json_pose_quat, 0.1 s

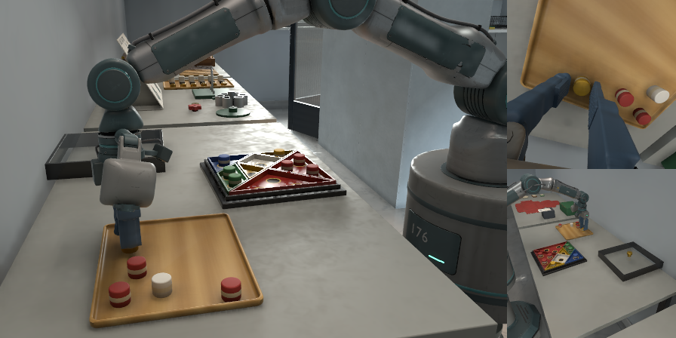R 756 -56 32, 1 9 -100, 0 100 9, 35. Base. Camera 854 653 394, -38 -86 -33, -91 41 0
{"arm": {"position": [0.756, -0.056, 0.032], "rotation": [0.004, 0.000, 0.999, 0.044], "gripper": 0.035}, "base": [0.000, 0.000, 0.000]}

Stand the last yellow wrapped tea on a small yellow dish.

{"arm": {"position": [0.757, -0.056, 0.029]}}
